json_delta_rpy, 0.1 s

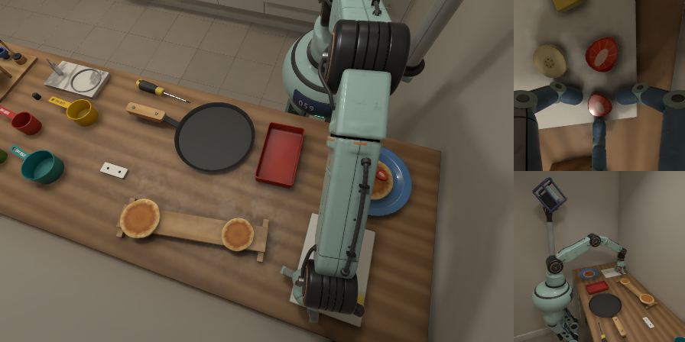R 606 213 9, -1 1 -100, 86 -50 -1, 44, tips 0 -30 132, 26 15 133, -26 15 132. Base. Camera 656 128 723, -33 -22 -92, -48 88 -4

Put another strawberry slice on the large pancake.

{}
